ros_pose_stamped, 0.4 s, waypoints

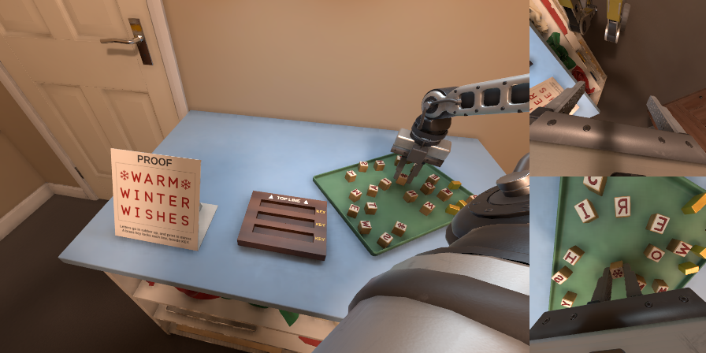R 248 -630 40, 0 0 -100, -94 -33 0, 21. L 283 189 277, 0 0 -100, 0 100 0, 110. Base. Head -37 43. Camera 106 -50 474, 58 -44 -68, -61 -79 0
right_pose: {position: {x: 0.2485, y: -0.6303, z: 0.0401}, orientation: {x: 0.815, y: -0.579, z: -0.001, w: 0.000}}
right_gripper: {position: 0.0209}
left_pose: {position: {x: 0.2833, y: 0.1892, z: 0.2770}, orientation: {x: 0.000, y: -1.000, z: 0.001, w: 0.001}}
left_gripper: {position: 0.1100}
base: {forward: 0.0000, left: 0.0000, turn_left: 0.000}
head: {pan: -0.653, tilt: 0.751}

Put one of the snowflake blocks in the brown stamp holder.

right_pose: {position: {x: 0.2567, y: -0.6118, z: 0.0773}, orientation: {x: 0.844, y: -0.536, z: 0.000, w: 0.000}}
right_gripper: {position: 0.0117}
